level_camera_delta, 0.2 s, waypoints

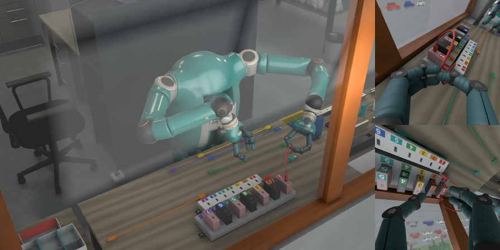R 192 1028 1337, 43 90 1, 44 -22 87, 45, tips 0 -32 146, 12 31 147, -12 31 147. L 396 1087 1410, -44 55 -71, -89 -16 43, 0, tips 0 7 130, 12 -3 131, -12 -3 130. Base. Camera 1233, -2 55 83, 100 4 0

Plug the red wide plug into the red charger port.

R500501500500500500501t500500500i500501500m500500500 L499486499514487513501t500488491i500510494m500508495 B500500500
